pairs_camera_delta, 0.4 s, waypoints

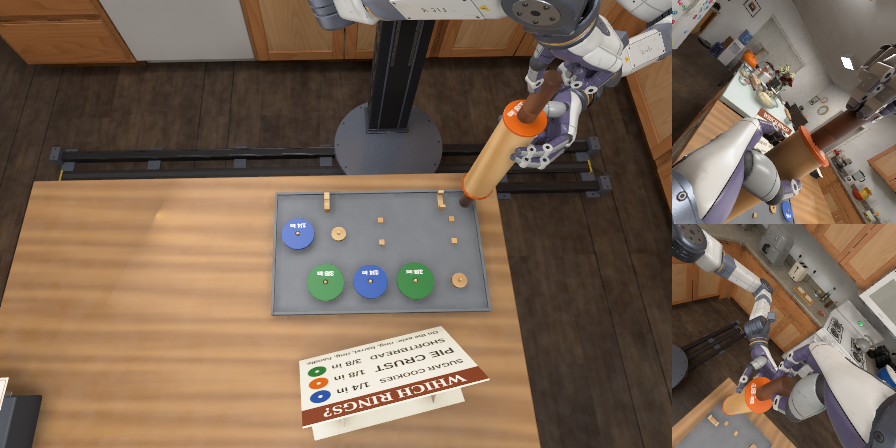R 292 -194 565, 1 35 94, 97 -24 9, 21, tips 15 29 124, 24 64 125, 7 65 125, -10 40 61, -21 39 56. L 297 -148 690, -98 19 -6, -20 -91 35, 52, tips 16 -14 124, 25 -82 126, 7 -82 125, -10 -43 56, -22 -42 51. Base. Camera 880, 0 -35 -94

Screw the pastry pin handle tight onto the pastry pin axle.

R: position x=-2 y=+0 z=+0 rotation rx=+0.9 ry=+17.5 rz=+46.7 grip=-15 thumb thumb_x=+2 thumb_y=+15 thumb_z=-4 index index_x=-2 index_y=-8 index_z=-3 middle middle_x=-1 middle_y=-8 middle_z=-3 ring ring_x=+0 ring_y=+1 ring_z=-4 little little_x=+0 little_y=+1 little_z=-3 | L: position x=+0 y=+1 z=+2 rotation rx=+0.1 ry=+0.1 rz=-0.1 grip=-14 thumb thumb_x=+1 thumb_y=-40 thumb_z=-12 index index_x=-2 index_y=+20 index_z=-3 middle middle_x=+0 middle_y=+21 middle_z=-5 ring ring_x=+0 ring_y=+1 ring_z=+0 little little_x=+0 little_y=+0 little_z=+0 | base forward=+0 left=+0 turn_left=+0.0
